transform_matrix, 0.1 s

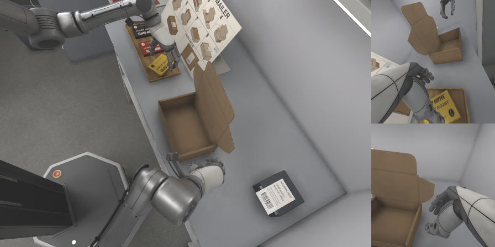R 538 -204 961, 11 46 -88, 96 -27 -2, 30, tips 15 28 134, 25 74 135, 7 74 135, -12 75 132. L 604 273 877, -9 -5 -99, -49 87 0, 92, tips 10 3 134, 25 -106 135, 7 -105 135, -11 -105 131. Base. Camera 361 -311 1622, 26 34 -90, 90 -42 10
right matrix: 0.246 0.963 0.110 0.538 0.847 -0.269 0.458 -0.204 0.471 -0.019 -0.882 0.961; gripper: 0.030; thumb: 0.015 0.028 0.134; index: 0.025 0.074 0.135; middle: 0.007 0.074 0.135; ring: -0.012 0.075 0.132
left matrix: -0.867 -0.490 -0.092 0.604 -0.487 0.872 -0.051 0.273 0.106 0.001 -0.994 0.877; gripper: 0.092; thumb: 0.010 0.003 0.134; index: 0.025 -0.106 0.135; middle: 0.007 -0.105 0.135; ring: -0.011 -0.105 0.131
base: 0.000 0.000 0.000

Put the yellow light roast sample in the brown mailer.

right matrix: 0.246 0.963 0.110 0.538 0.848 -0.269 0.458 -0.204 0.470 -0.019 -0.882 0.961; index: 0.025 0.073 0.136; middle: 0.007 0.075 0.135
left matrix: -0.871 -0.482 -0.094 0.605 -0.480 0.876 -0.050 0.292 0.107 0.002 -0.994 0.856; index: 0.025 -0.105 0.135; ring: -0.011 -0.104 0.131
